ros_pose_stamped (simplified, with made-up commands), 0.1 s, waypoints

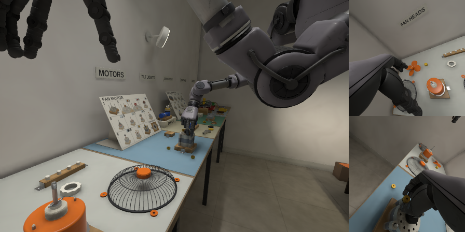R 331 -433 104, 0 -1 -100, 41 91 -1, 21, tips 14 29 124, 22 64 125, 5 66 125, -12 43 55, -28 40 51. L 602 157 394, 0 0 -100, -100 0 0, 96, tips 15 12 123, 26 -105 124, 5 -106 125, -16 -106 122, -40 -102 103. Base. Camera 468 399 360, -5 -98 -20, -100 4 5
right_pose: {position: {x: 0.3309, y: -0.4325, z: 0.1042}, orientation: {x: 0.208, y: 0.978, z: -0.004, w: 0.001}}
right_gripper: {position: 0.0207}
right_thumb: {thumb_x: 0.0145, thumb_y: 0.0294, thumb_z: 0.1245}
right_index: {index_x: 0.0220, index_y: 0.0644, index_z: 0.1250}
right_middle: {middle_x: 0.0050, middle_y: 0.0657, middle_z: 0.1254}
right_ring: {ring_x: -0.0118, ring_y: 0.0428, ring_z: 0.0555}
right_little: {little_x: -0.0278, little_y: 0.0404, little_z: 0.0510}
left_pose: {position: {x: 0.6022, y: 0.1570, z: 0.3940}, orientation: {x: -0.707, y: 0.707, z: 0.000, w: 0.000}}
left_gripper: {position: 0.0960}
left_thumb: {thumb_x: 0.0150, thumb_y: 0.0120, thumb_z: 0.1231}
left_index: {index_x: 0.0259, index_y: -0.1054, index_z: 0.1244}
left_middle: {middle_x: 0.0050, middle_y: -0.1062, middle_z: 0.1253}
left_ring: {ring_x: -0.0161, ring_y: -0.1064, ring_z: 0.1217}
left_little: {little_x: -0.0397, little_y: -0.1020, little_z: 0.1032}
base: {forward: 0.0000, left: 0.0000, turn_left: 0.000}

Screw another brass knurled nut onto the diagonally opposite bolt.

right_pose: {position: {x: 0.3307, y: -0.4305, z: 0.1055}, orientation: {x: -0.136, y: 0.991, z: -0.001, w: 0.001}}
right_gripper: {position: 0.0128}
right_thumb: {thumb_x: 0.0155, thumb_y: 0.0344, thumb_z: 0.1245}
right_index: {index_x: 0.0220, index_y: 0.0614, index_z: 0.1249}
right_middle: {middle_x: 0.0050, middle_y: 0.0612, middle_z: 0.1253}
right_ring: {ring_x: -0.0118, ring_y: 0.0398, ring_z: 0.0665}
right_little: {little_x: -0.0268, little_y: 0.0374, little_z: 0.0600}
left_pose: {position: {x: 0.6025, y: 0.1572, z: 0.3949}, orientation: {x: -0.707, y: 0.707, z: 0.000, w: 0.000}}
base: {forward: -0.0003, left: 0.0005, turn_left: 0.000}
